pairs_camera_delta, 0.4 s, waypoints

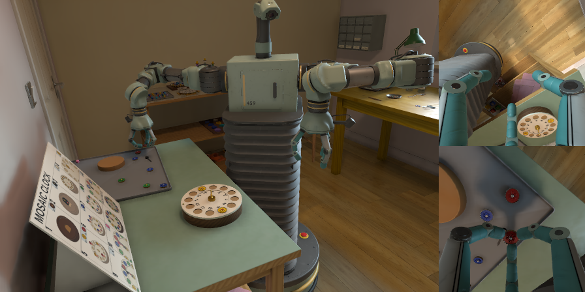R -328 2 1378, 6 92 39, 90 -22 38, 23, tips 0 -21 132, 16 9 132, -17 10 132. L 293 34 951, 6 92 39, 24 37 -90, 80, tips 0 48 147, 42 -24 147, -41 -24 146. Base. Camera 1368, -6 -92 -39

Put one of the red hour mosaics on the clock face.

R: position x=+28 y=+52 z=-154 rotation rx=+0.5 ry=+3.1 rz=+1.1 grip=-14 thumb thumb_x=+0 thumb_y=+3 thumb_z=-1 index index_x=-3 index_y=-2 index_z=-2 middle middle_x=+3 middle_y=-1 middle_z=-1 | L: position x=-1 y=+1 z=-1 grip=+1 thumb thumb_x=+0 thumb_y=+0 thumb_z=+0 index index_x=+0 index_y=+0 index_z=+0 middle middle_x=+0 middle_y=+1 middle_z=+0 | base forward=+0 left=+0 turn_left=+0.0
